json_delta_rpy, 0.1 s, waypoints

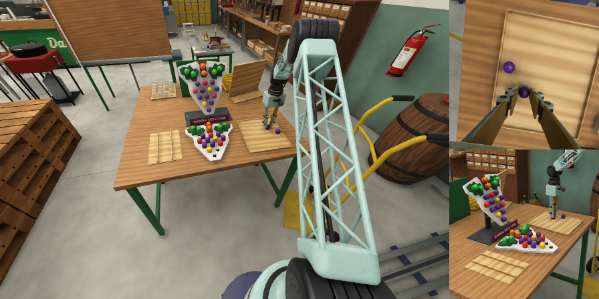R 956 -346 865, 0 0 -100, 0 100 0, 33. Camera 60 191 1591, 69 -17 -70, -23 -97 0

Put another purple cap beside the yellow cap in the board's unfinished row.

{"arm": {"position": {"x": -1.2, "y": 4.3, "z": 27.4}, "rotation": {"roll": 0.0, "pitch": -0.1, "yaw": 0.2}, "grip": 0.00}}
